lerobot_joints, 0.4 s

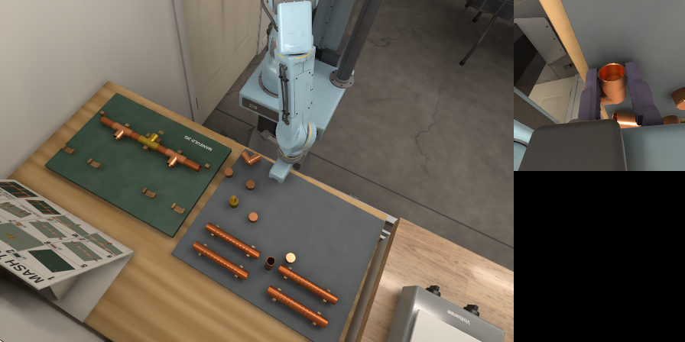R joints -11 32 18 133 -35 22 -36, 389 164 27, 0 0 -100, 100 -6 0, 26. Torso joints 536. Base. Camera 873 254 883, -45 -17 -88, -46 89 7
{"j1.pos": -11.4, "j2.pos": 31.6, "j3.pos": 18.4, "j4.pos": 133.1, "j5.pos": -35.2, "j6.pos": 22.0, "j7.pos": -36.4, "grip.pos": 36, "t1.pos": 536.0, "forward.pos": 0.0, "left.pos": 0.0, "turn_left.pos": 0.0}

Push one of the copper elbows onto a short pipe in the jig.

{"j1.pos": -10.0, "j2.pos": 30.5, "j3.pos": 19.8, "j4.pos": 133.0, "j5.pos": -34.8, "j6.pos": 23.5, "j7.pos": -37.8, "grip.pos": 2, "t1.pos": 536.0, "forward.pos": 0.0, "left.pos": 0.0, "turn_left.pos": 0.0}
